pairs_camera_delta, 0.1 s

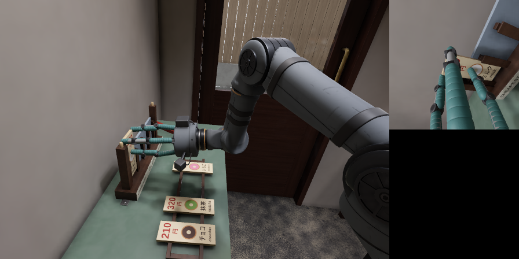R -188 34 617, -99 2 13, 13 2 99, 66. Camera 515, 5 -88 -48

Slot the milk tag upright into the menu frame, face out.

position x=-4 y=+2 z=+2 rotation rx=-1.1 ry=-0.1 rz=+0.1 grip=+15
